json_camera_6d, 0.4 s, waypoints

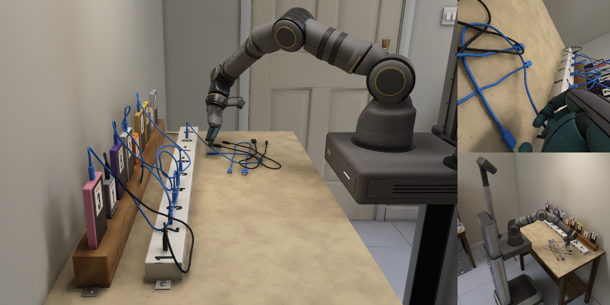R -56 -22 1262, -26 92 29, -1 30 -95, 13, tips 15 21 91, 14 58 92, 6 36 62. Base. Camera 1243, 1 -95 -33
{"arm": {"position": [-0.056, -0.022, 1.262], "rotation": [0.966, 0.251, 0.066, -0.013, 0.301, -0.954], "gripper": 0.013, "thumb": [0.015, 0.021, 0.091], "index": [0.014, 0.058, 0.092], "middle": [0.006, 0.036, 0.062]}, "base": [0.000, 0.000, 0.000]}

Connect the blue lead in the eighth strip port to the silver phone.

{"arm": {"position": [-0.053, -0.007, 1.267], "rotation": [0.963, 0.259, 0.069, -0.013, 0.302, -0.953], "gripper": 0.009, "thumb": [0.015, 0.024, 0.090], "index": [0.015, 0.055, 0.091], "middle": [0.006, 0.037, 0.061]}, "base": [0.000, 0.000, 0.000]}
